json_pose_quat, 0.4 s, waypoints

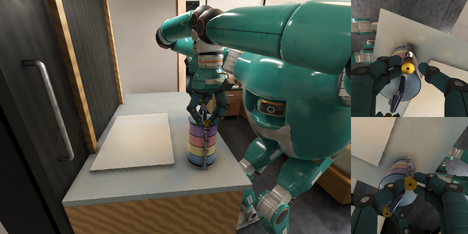R 392 -58 892, 1 0 -100, -98 -20 -1, 12, tips 0 -16 145, 12 15 146, -12 13 146. L 433 43 868, 0 0 -100, 100 -6 0, 27, tips 0 23 146, 12 -21 147, -12 -21 147. Base. Camera 694 406 1077, -37 -83 -41, -91 42 -2
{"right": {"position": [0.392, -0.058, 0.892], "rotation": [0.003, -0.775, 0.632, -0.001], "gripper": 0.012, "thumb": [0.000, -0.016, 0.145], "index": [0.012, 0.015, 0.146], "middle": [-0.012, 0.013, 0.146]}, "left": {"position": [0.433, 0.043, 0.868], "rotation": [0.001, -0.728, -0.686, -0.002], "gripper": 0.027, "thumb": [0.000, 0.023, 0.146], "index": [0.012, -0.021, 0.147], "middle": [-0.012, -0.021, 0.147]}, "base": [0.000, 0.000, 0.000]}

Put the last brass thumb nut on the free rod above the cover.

{"right": {"position": [0.392, -0.061, 0.881], "gripper": 0.000, "thumb": [0.000, -0.010, 0.143], "index": [0.012, 0.008, 0.144], "middle": [-0.012, 0.010, 0.145]}, "left": {"gripper": 0.028, "thumb": [0.000, 0.023, 0.145]}}
